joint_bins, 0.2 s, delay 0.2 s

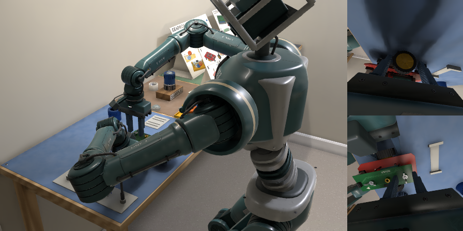R joints 102 5 -111 86 -76 71 -13, 444 36 99, 1 0 -100, 100 0 1, 37. L joints 63 52 -82 112 -90 56 143, 400 103 33, 0 -54 -84, 100 0 -1, 70. Torso joints 366. Base. Camera -257 911 745, 47 -75 -47, -85 -52 0

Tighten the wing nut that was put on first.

128 128 128 128 128 128 128 1 128 128 128 128 128 128 128 162 128 128 128 128
